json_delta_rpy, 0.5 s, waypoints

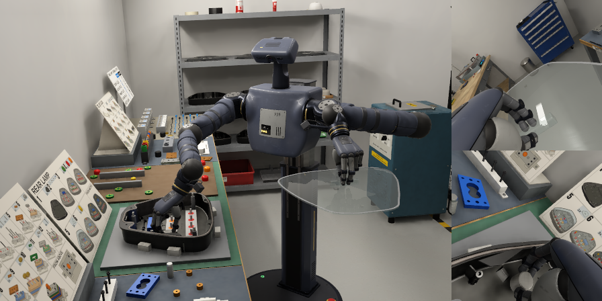R 723 -34 52, 0 0 -100, 88 -47 0, 20, tips 15 30 124, 24 64 125, 6 65 125, -10 43 56, -22 42 51. L 429 446 234, 13 14 -98, -68 -71 -19, 7, tips 16 -36 124, 24 -57 125, 7 -58 126, -10 -43 56, -22 -42 51. Base. Camera 1667 956 734, -76 -59 -29, -60 80 -4

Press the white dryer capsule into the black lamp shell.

{"right": {"position": {"x": 0.3, "y": -0.6, "z": -10.4}, "grip": 0.06, "thumb": {"thumb_x": 1.6, "thumb_y": 18.6, "thumb_z": -6.0}, "index": {"index_x": -1.4, "index_y": -8.5, "index_z": -2.7}, "middle": {"middle_x": -0.3, "middle_y": -8.8, "middle_z": -3.6}, "ring": {"ring_x": -0.2, "ring_y": 0.2, "ring_z": -0.1}, "little": {"little_x": 0.5, "little_y": -0.4, "little_z": 0.3}}, "left": {"position": {"x": -0.1, "y": -0.2, "z": 1.5}, "rotation": {"roll": 0.0, "pitch": -0.1, "yaw": 0.0}, "grip": 0.00, "thumb": {"thumb_x": 2.4, "thumb_y": -19.7, "thumb_z": -7.8}, "index": {"index_x": -2.2, "index_y": 10.8, "index_z": -4.1}, "middle": {"middle_x": -1.3, "middle_y": 10.2, "middle_z": -5.1}, "ring": {"ring_x": -0.1, "ring_y": -0.3, "ring_z": -0.2}, "little": {"little_x": 0.7, "little_y": 0.9, "little_z": 0.7}}}
